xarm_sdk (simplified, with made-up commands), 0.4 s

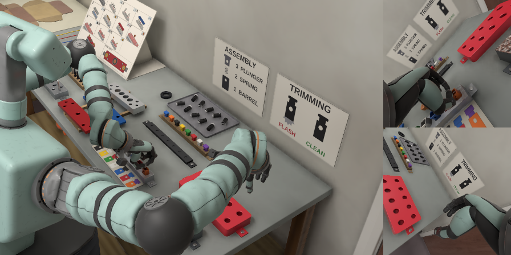R 452 -426 193, 0 0 -100, 99 17 0, 37, tips 13 14 105, 18 65 105, 3 64 106. L 408 -69 47, 9 -1 -100, -98 17 -9, 0, tips 14 -30 90, 16 -46 92, 6 -37 55. Base. Camera -229 -843 934, 59 55 -60, 69 -72 3
right.set_servo_cartesian([451.8, -425.6, 193.0, 180.0, 0.3, 99.8])
right.set_gripper_position(395)
right.move_thumb(12.9, 14.5, 104.8)
right.move_index(18.2, 64.8, 105.3)
right.move_middle(3.3, 64.3, 105.6)
left.set_servo_cartesian([408.0, -69.5, 47.1, -174.9, 0.1, -99.9])
left.set_gripper_position(0)
left.move_thumb(14.4, -29.8, 90.1)
left.move_index(15.6, -45.9, 91.5)
left.move_middle(5.6, -36.7, 55.0)
base.move(0.0, 0.0, 0.0)

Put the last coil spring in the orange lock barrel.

right.set_servo_cartesian([451.8, -425.5, 192.9, 180.0, 0.3, 99.8])
right.set_gripper_position(396)
right.move_thumb(13.0, 14.2, 104.8)
right.move_index(18.1, 64.7, 106.0)
right.move_middle(3.3, 64.4, 105.6)
left.set_servo_cartesian([408.8, -70.2, 39.7, -174.9, 0.1, -99.9])
left.move_thumb(14.8, -33.8, 88.1)
left.move_index(15.7, -42.0, 89.5)
left.move_middle(5.5, -36.7, 54.9)
base.move(0.1, 0.1, 0.0)
